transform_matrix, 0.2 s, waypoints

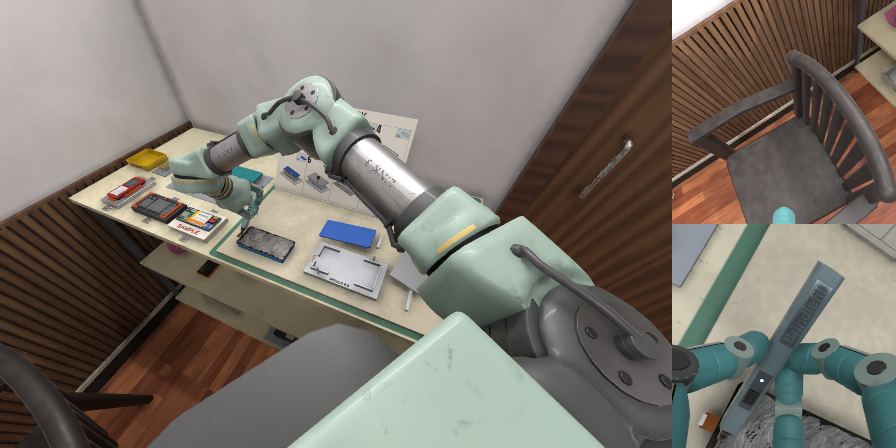R 663 -139 93, 36 -43 -83, -82 -57 -5, 9, tips 0 -19 146, 6 7 143, -6 7 143. L 353 490 335, 79 20 -58, 35 -92 16, 142, tips 0 82 147, 71 -41 147, -71 -41 147. Base. Head -33 47. Camera 93 -43 577, 57 -38 -73, -55 -83 0
right matrix: 0.452 -0.817 0.358 0.663 -0.695 -0.574 -0.432 -0.139 0.559 -0.053 -0.827 0.093; gripper: 0.009; thumb: 0.000 -0.019 0.146; index: 0.006 0.007 0.143; middle: -0.006 0.007 0.143
left matrix: 0.499 0.352 0.792 0.353 0.334 -0.921 0.199 0.490 0.800 0.165 -0.577 0.335; gripper: 0.142; thumb: 0.000 0.082 0.147; index: 0.071 -0.041 0.147; middle: -0.071 -0.041 0.147
base: 0.000 0.000 0.000
head: -0.584 0.816

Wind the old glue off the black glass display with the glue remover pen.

right matrix: 0.452 -0.817 0.358 0.658 -0.695 -0.574 -0.432 -0.143 0.559 -0.054 -0.828 0.094; gripper: 0.000; thumb: 0.000 -0.005 0.140; index: -0.001 -0.001 0.138; middle: 0.002 -0.001 0.138
left matrix: 0.498 0.352 0.793 0.353 0.333 -0.922 0.200 0.490 0.801 0.164 -0.576 0.335
